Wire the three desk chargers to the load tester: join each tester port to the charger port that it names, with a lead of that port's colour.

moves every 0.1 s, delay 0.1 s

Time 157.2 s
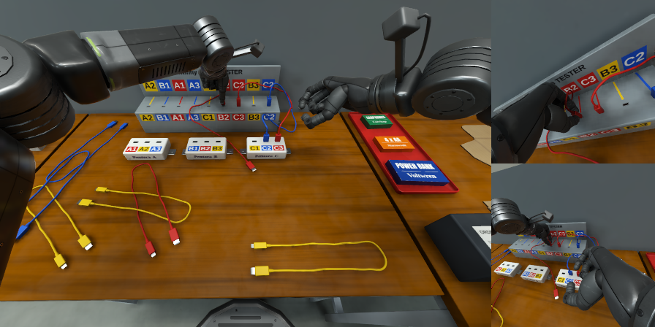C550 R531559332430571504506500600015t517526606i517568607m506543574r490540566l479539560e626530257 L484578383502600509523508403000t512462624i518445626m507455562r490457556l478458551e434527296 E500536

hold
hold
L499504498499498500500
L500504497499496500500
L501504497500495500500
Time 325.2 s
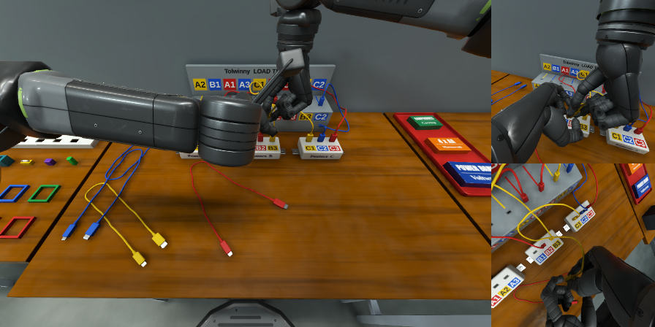C550 R514562334442578477579561506000t510537625i517554626m507545562r490543556l478541551e577511286 L513565334556572541550510414016t517475607i517432608m507456574r490460566l478461560e421528293 E500536

Li501505500
Li501505500
Li501505500
Li500505500
Lt500498500i500505500
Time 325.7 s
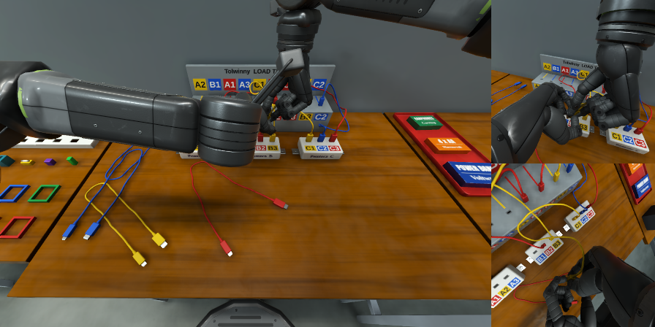C550 R514562334442578477579561506000t510537625i517554626m507545562r490543556l478541551e577511286 L513565334556572541550510414006t517469607i518439608m507456574r490460566l478461560e421528293 E500536

Lt500497500i500505500
Li500500499
R500498499 Lt500499498i500502498l501500499
Lt501496497i501505497m500500497r500500497l501499498
Lt501495496i502507496l501500497
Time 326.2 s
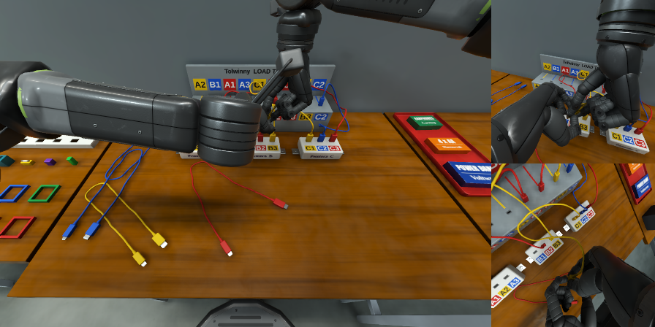C550 R514562334442578477579561506000t510537625i517554626m507545562r490543556l478541551e577511286 L513565334556572541550510414003t517467607i518442608m507456574r490460566l479461559e421528293 E500536

Li501506497m500500497r500500497l501500497
Rt506510497i501491497m500499503r500499502l500500501 Lt500494498i501507497m500500497r500500497l501500497
Rt506500499i500502499m500499506r500499504l501499503 Lm500500497r500500497
Rt505493500i498510499m499499510r501497507l501498507 Lm500500497r500500497l500500498
Rt505492500i498511499m499500509r500498508 Lm500500497r500500497l500500498
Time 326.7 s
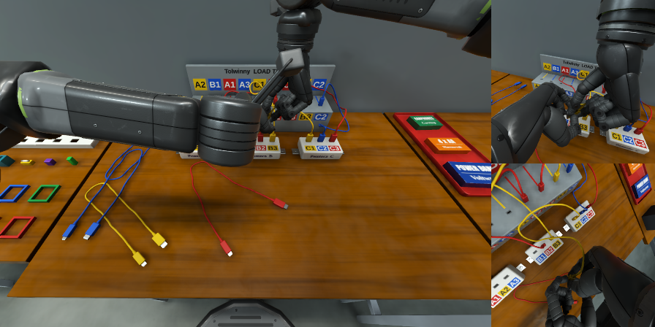C550 R514562334442578477579561506000t511535624i516556626m507544567r490542559l478541553e577511286 L513565334556572541550510414002t518467606i518443608m507456569r490460561l480461555e421528293 E500536

Rt504493500i499510499r500499505
Rt501497500i499504500m500500502r500500502l500500502 Lt501494497m500500497r500499497l500499498
Rr500500501
R500499498r500500501l500500501
R503496492i500499500 Lm500499498r499499499l500499499
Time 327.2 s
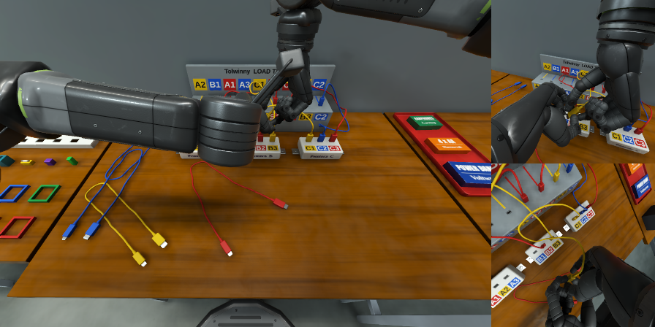C550 R514562334442578477579561506011t515528624i515565625m506544574r490540565l478539559e577511286 L513565334556572541550510414002t518467607i518443608m507456565r491460557l479460552e421528293 E500536

R506493486
R508491484501498501500
R508492485502496503500e516495491 Lr500498499l500499499
R508495491504492505500e518498492
R508497496505490507500
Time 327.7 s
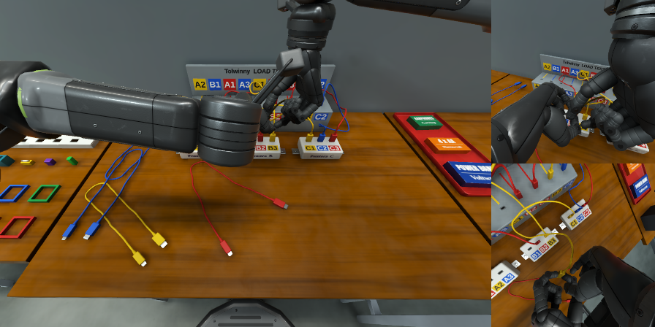C550 R517559328440577477577563510011t515528624i515564625m506544574r490540566l478539559e582509283 L513565334556572541550510414002t518467607i518443608m507455563r490458556l478458551e421528293 E500536

R508499499506487508500
R508500500507486509500
R507499500508486509500
R506499499507488509500
R505499499505491507500
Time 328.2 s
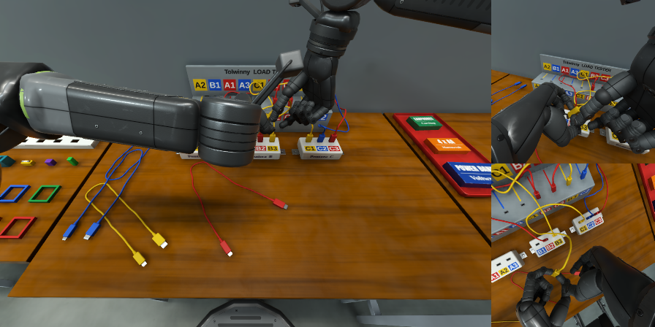C550 R520559328436571472564570532011t515528624i515564625m506544574r490540566l478539559e592512280 L513566335556572541550510414002t518467607i518443608m507455563r490457556l478458551e421528293 E500536

R504499499503493505500
R502498500502496502500
R500498499501498501500
R499499499
hold
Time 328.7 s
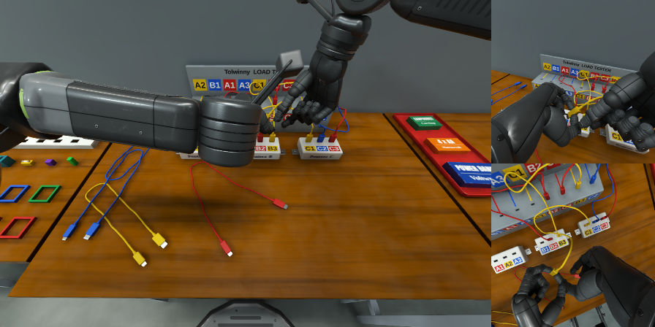C550 R522559328434568469556572540011t515528624i515564625m506544574r490540566l478539559e597515279 L513566335556572541550510414002t518467607i518443608m507455563r490457556l478458551e421528293 E500536

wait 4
R498498499
hold
hold
hold
R494500504501499498500t500502500i500499500
R489501510501499497500t500504499i500497499
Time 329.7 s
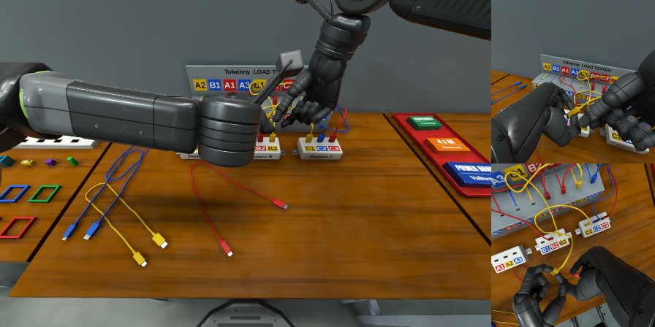C550 R521559328434568469556572540011t515528624i515564625m506544574r490540566l478539559e597515279 L513566335556572541550510414002t518467607i518443608m507455563r490457556l478458551e421528293 E500536

R485503512501499496500t500502500i500499500
R486503511500499497500t500503500i500498500
R488502509t500506499i501494499m500500498r500500498l501500498
R491501507t500499500i500500501m500500501r500500501l501500500
R495500504m500500501r500500501
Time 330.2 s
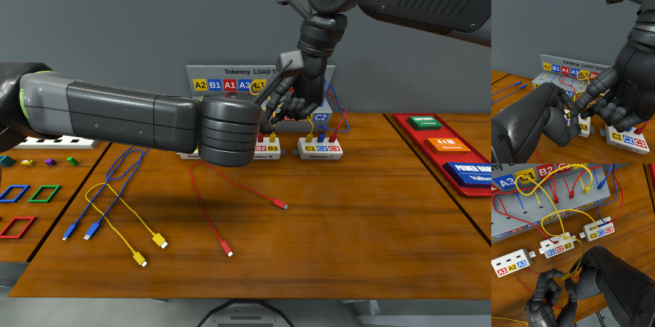C550 R516561333438572468559569542005t515533624i516561625m506544574r490540565l478539559e589515283 L513566335556572541550510414002t518467607i518443608m507455563r490457556l478458551e421528293 E500536

hold
R499499499i500501500
Rt500502500i500496499
Rt500505500i501493499
Ri501495500
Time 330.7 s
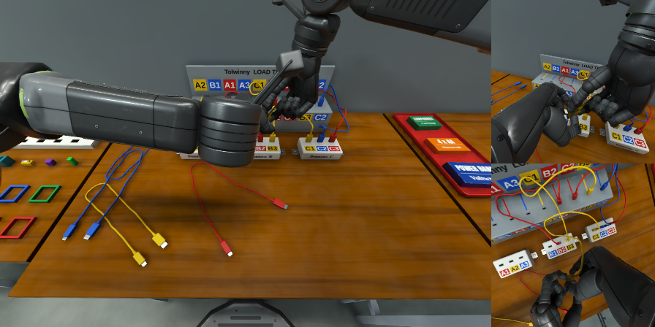C550 R515561335438572468559569542006t515531624i516561625m506544574r490540566l479539559e587515284 L513566335556572541550510414002t518467607i518443608m507455563r490457556l478458551e421528293 E500536

Rt500504500i501496500
Rt500504500i500501500
Rt500504500
Rt500501499i500497499
Rt501505498i501492498m500500498r500500499l500500499
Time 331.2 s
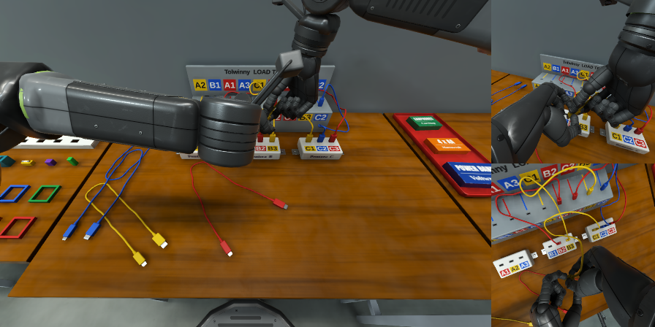C550 R515561335438572468559570542000t515537625i516559626m506544575r490540566l479539559e587515284 L513566335556572541550510414002t518467607i518443608m507455563r490457556l478458551e421528293 E500536

Rt501509496i502487496m500500497r500500497l500500497
Rt501511497i502487496m500500497
Rm500500497r500500497 Lt500496498i501506497
Rt501510497m500500497r500500497l501501498 Lt500499499i501502499
Rt501511496m500500497l501501498 Lt500501500i500499500
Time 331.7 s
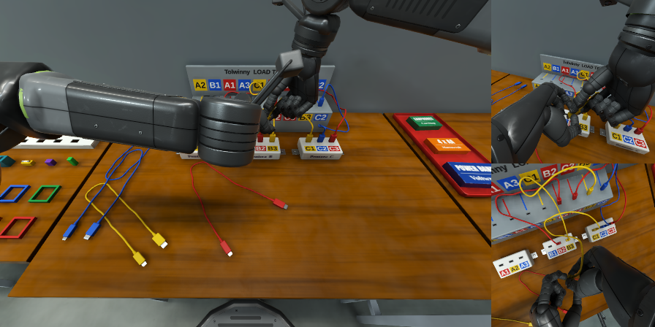C550 R515561335438572468559569542000t515537624i516556625m506544571r490540563l479539556e587515284 L513566335556572541550510414003t518467607i518443608m507455563r490457556l478458551e421528293 E500536

Ri502487495m500500497r500500497l501501498 Lt500502500
Rm500500497r500500497l500500498 Lt500503500i499498500
Lt500503500i499497500
Rm500500497r500501497l500500498 Lt500505500i499493500m500500502r500501501l500501501
Lt499506500i499491499m500501506r500501502
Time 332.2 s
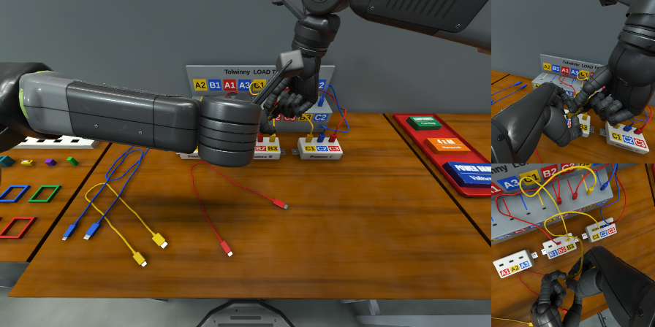C550 R515561335438572468559570542000t515537624i517556625m506544567r490540559l479540553e587515284 L513566335556572541550510414008t518470607i518440608m507455563r490457556l478458551e421528293 E500536

Lt499503500r500502506l501502505
Rm500501498r499501499l500501499 Lm500500506r500501504l501501504
L499498498i500499500m499500506l501501506
L495495495r500502503
Rm500500499r500502499 L489492492r500502503l500501504
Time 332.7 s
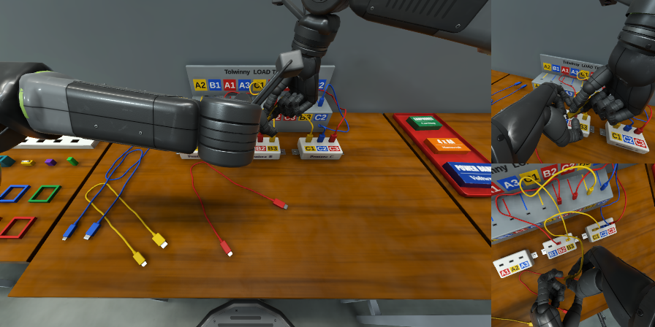C550 R515561335438572468559570542000t515537624i517556625m506545563r490541557l478541551e587515284 L513565334556572541550510414015t517474607i517432607m506456572r490459561l479460557e421528293 E500536

L484493489m500500501r500501503l500500502
L482497488l500500501
L483501489r500499501
L487503492r500499501
L492503495r500499501
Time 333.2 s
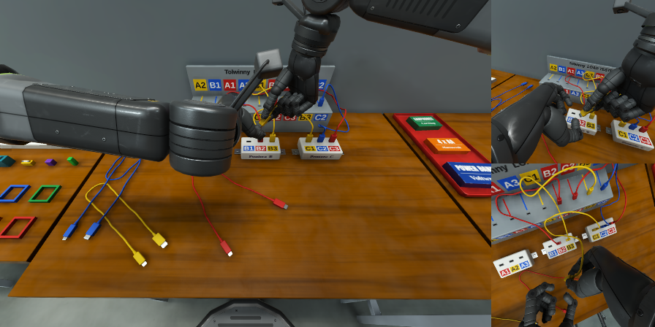C550 R515561335438572468559569542000t515537624i517556625m506545563r490543556l478541551e587515284 L506564330556572541550510414015t517474607i517431607m506456574r490460565l478461559e415528291 E500536

Lr500500501
hold
L500499499
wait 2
R500498506503497498500e493497501 L495498499500502500500
R499496513506493496500e487496503 L491497500499503499500e486500493
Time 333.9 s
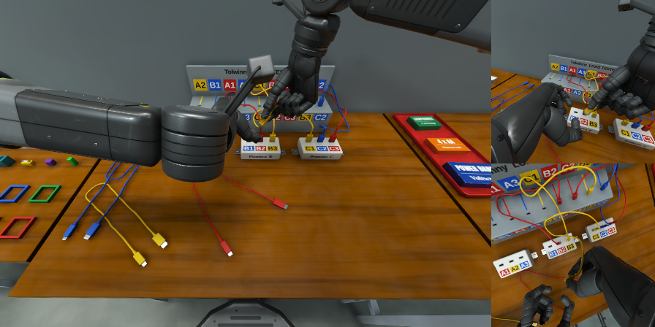C550 R515561335438572468559569542000t515537624i517556625m506545563r490543556l478541551e587515284 L504565329556572541550510414015t517474607i517431607m506456574r490460566l479461559e412528290 E500536

R498495520509489494500e482496505 L487497500499504499500
R497494523511487493500 L485497500499505499500
R498495526512486492500 L483497500499506500500
R498495527513486492500 L481496501499507499500
R497495527513486492500 L479495501499508499500
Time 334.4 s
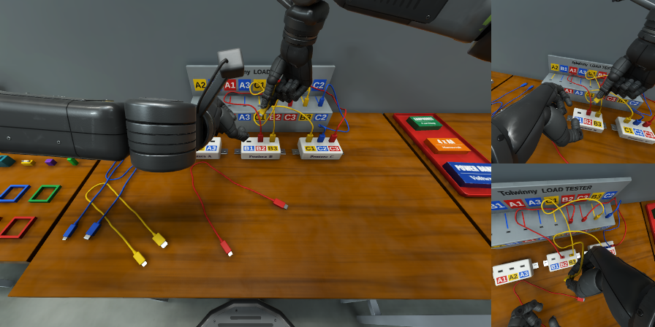C550 R515560345452582469555555563000t515537624i517556625m506545563r490543556l478541551e580513286 L498564330559572535543508410015t517474607i517431607m506456574r490460566l479461559e404529285 E500536

R498495527513486492500 L477495501499508499500
R498495526512486492500 L476495501499508499500
R498495526512486492500 L477495502498508499500
R498496526513486492500 L477495502498509499500e474506475
R498496526513486492500e485500503 L477496502498509499500e475505476
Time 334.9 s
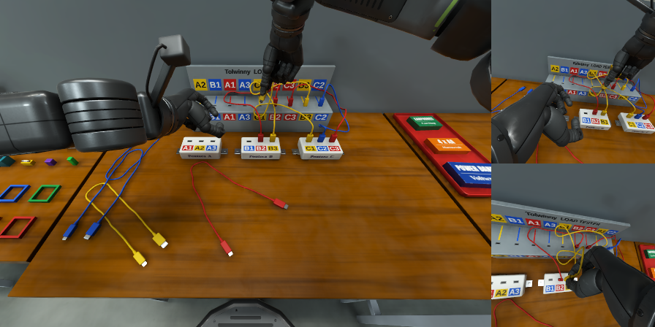C550 R514558359470593478543534584000t515537624i517556625m506545563r490543556l478541551e572514289 L487562330565572525531505405015t517474607i517431607m506456574r490460566l479461559e389533275 E500536

R499495525513486492500 L476496501499509499500
R499494526513486492500 L476496501499508499500
R499496525512486492500 L478496501498508499500
R499497526512486493500 L479495502498508499500
R499501526513486493500 L481495502499507499500
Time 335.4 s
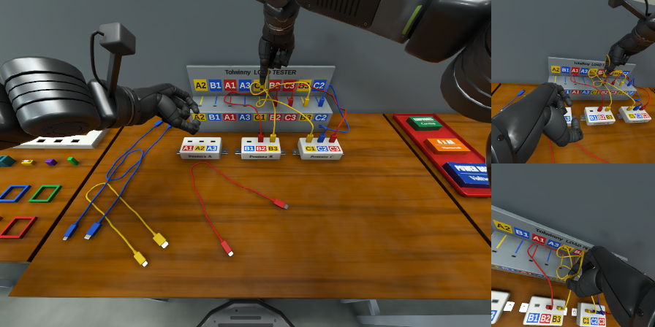C550 R514557373487599492525511596000t515537624i517556625m506545563r490543556l478541551e565515291 L476561331569571514517502402015t517474607i517431607m506456574r490460566l479461559e379537264 E500536

R500507524512487493500 L483495501499507500500
R500522518510489494500 L486497500499506500500
R500534511506493496500e503514506 L488497500499505500500
R501536505e504513504 L491498500500504499500
R502526501 L492497500500503499500
